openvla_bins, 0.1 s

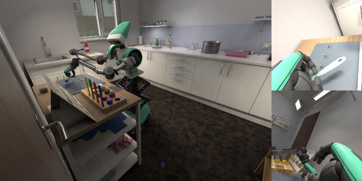R -676 -398 1385, 46 79 -41, -1 -46 -89, 32, tips 15 23 124, 23 70 125, 7 70 125, -10 40 66, -22 39 60. L -663 -131 1244, -6 84 54, 100 6 2, 0, tips 18 -35 106, 19 -56 107, 6 -45 63, -10 -43 56, -22 -41 51. Base. Camera 1347, -3 -89 -46

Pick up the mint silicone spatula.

128 128 128 128 128 128 86 128 128 128 128 128 128 128 128 128 128 128 128 128 128 128 131 124 129 131 137 137 0 128 128 128 128 128 128 128 128 128 128 128 128 128 128 128 128 128 128
